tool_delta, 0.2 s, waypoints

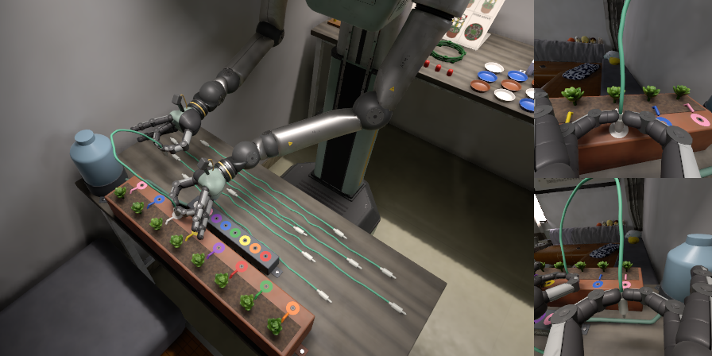R -292 701 696, -55 18 -82, -83 -1 56, 1, tips 0 -12 129, 23 95 136, 0 7 131, -23 94 136. L -235 741 526, -77 17 -61, -62 0 78, 4, tips 0 8 128, 23 -102 130, 0 -13 130, -23 -102 130. Base. Camera 855, 0 76 64, 100 0 0

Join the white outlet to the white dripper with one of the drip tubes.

R500500500500500500499t500502498i500500500m500495497r500500500 L499502499500499500520t500518500i500499499m500496500r500497497 B500500500
